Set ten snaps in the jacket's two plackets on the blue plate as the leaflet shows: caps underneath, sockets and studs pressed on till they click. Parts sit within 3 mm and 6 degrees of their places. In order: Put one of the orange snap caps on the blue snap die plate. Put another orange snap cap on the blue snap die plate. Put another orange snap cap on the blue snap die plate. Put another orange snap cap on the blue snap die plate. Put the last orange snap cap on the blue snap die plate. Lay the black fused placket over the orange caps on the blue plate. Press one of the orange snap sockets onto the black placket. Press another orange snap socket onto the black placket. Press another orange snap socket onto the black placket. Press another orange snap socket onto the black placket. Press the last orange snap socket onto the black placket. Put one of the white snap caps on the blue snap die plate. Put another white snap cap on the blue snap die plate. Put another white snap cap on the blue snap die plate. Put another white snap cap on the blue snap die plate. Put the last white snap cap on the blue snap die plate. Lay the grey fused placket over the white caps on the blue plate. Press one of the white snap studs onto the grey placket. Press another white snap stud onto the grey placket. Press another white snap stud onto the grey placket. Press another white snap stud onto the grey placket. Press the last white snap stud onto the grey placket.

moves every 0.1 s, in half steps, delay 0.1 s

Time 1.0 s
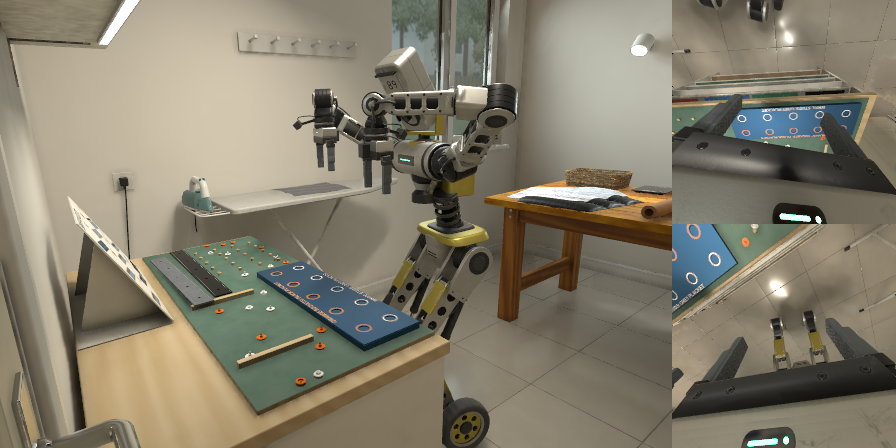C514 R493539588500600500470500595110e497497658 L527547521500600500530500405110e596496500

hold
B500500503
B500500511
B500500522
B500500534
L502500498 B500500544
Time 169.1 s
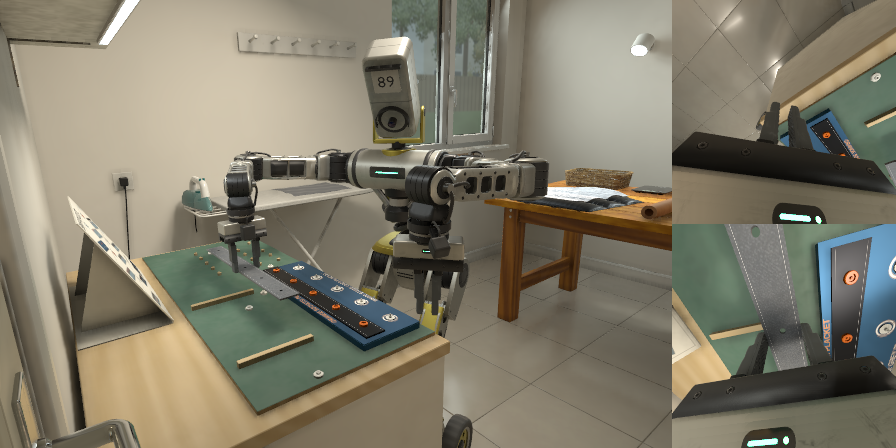C514 R443592500500600499582500557047e433534572 L537581412500600500404500527014e595532455

R601502450
R601500450
R600500452
R598502454500500500500
R586514459
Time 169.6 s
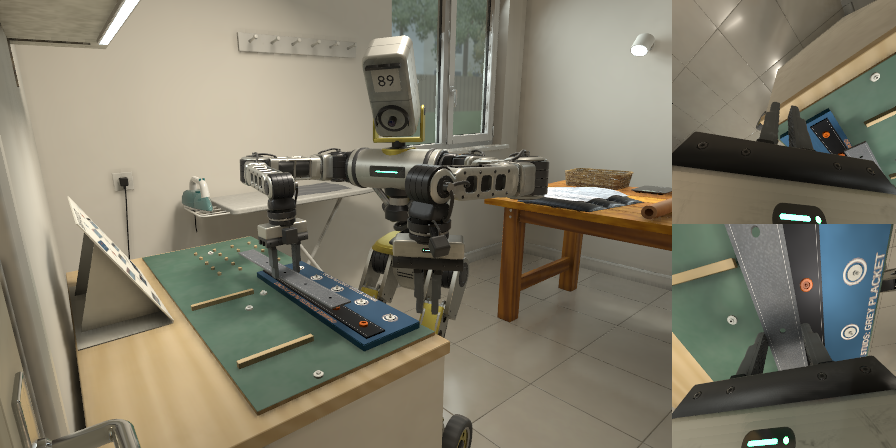C514 R470592487500600499582500557047e442534554 L537581412500600500404500527014e595532455

R569528466500502500500
R544534478
R521530490500500500500
R506518497
hold
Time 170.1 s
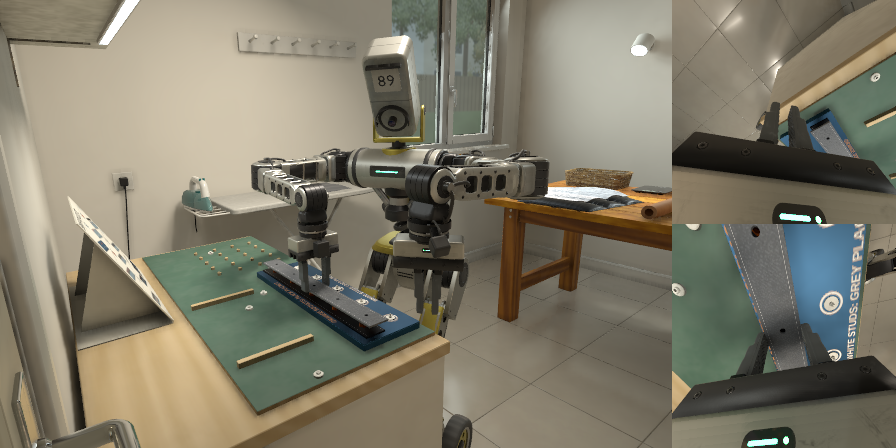C514 R486598480500600500583500556047e451538543 L537581412500600500404500527014e595532455

hold
hold
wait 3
R522502520
R543504542
R554504553
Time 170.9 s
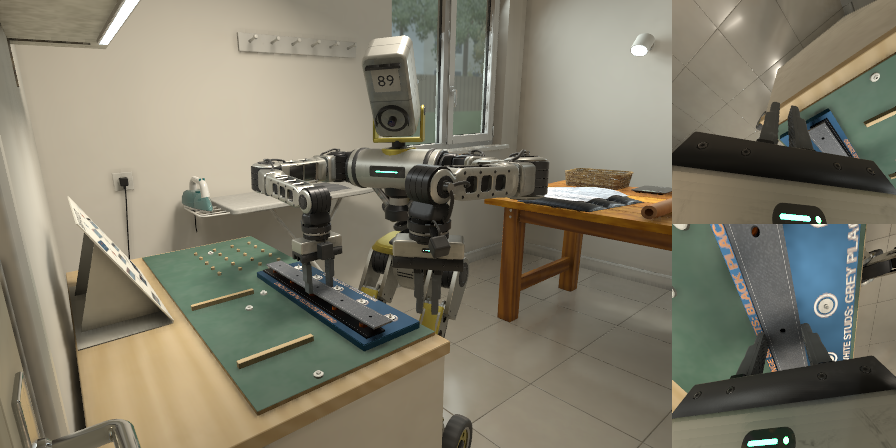C514 R489599482500600500583500556047e451538543 L537581412500600500404500527014e595532455

R552504549e498492504 Le500500500
R539504537502502500500
R522504522
R509508509
R504512502
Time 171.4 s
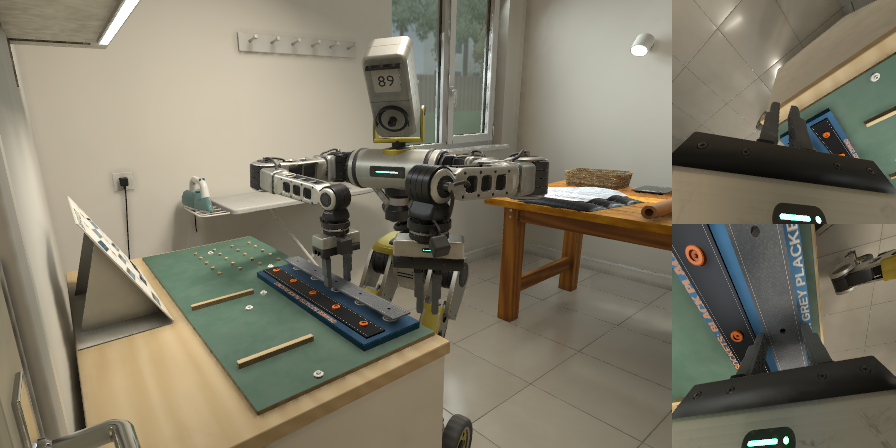C514 R499600492500600500583500556047e450537544 L537581412500600500404500527014e595532455

R502512500
R500510500
R500510500
R500512500
R500510500
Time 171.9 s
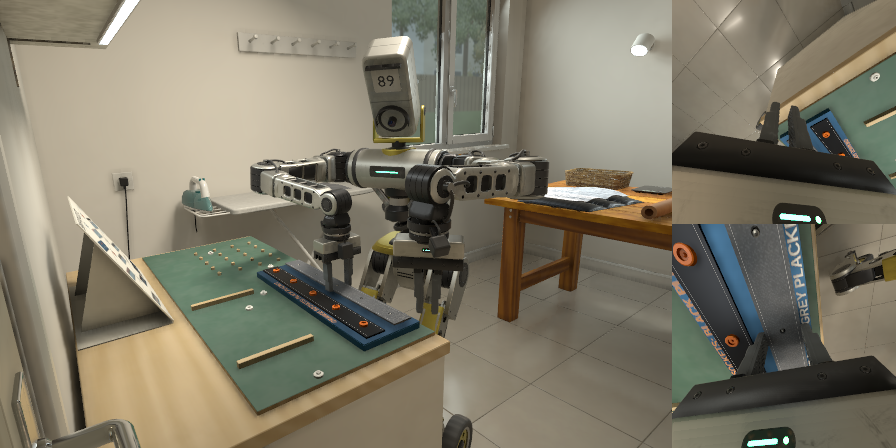C514 R500603492500600500583500556047e450539544 L537581412500600500404500527014e595532455

R498508500
hold
hold
hold
R500500500
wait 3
R500500500500500500510
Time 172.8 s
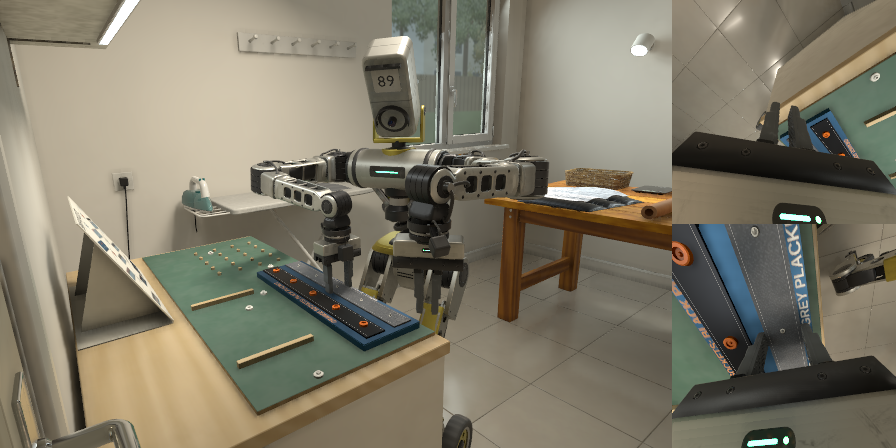C514 R500604492500600500583500555047e450539544 L537581412500600500404500527014e595532455

hold
hold
hold
R500492500
R498472500
R488454499498500498500
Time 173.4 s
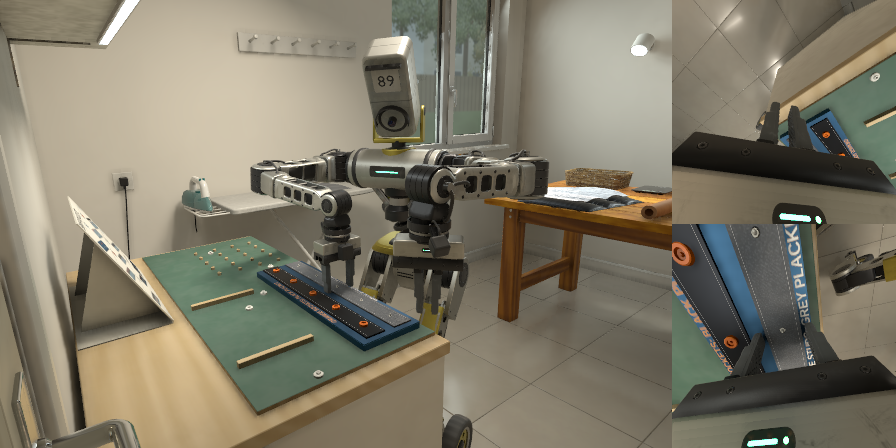C514 R500603492500600500583500556057e450539544 L537581412500600500404500527014e595532455

R462448493496500498500
R435456484496500498500
R417476481496500498500
R410494478496498498470
R408502478496500498500
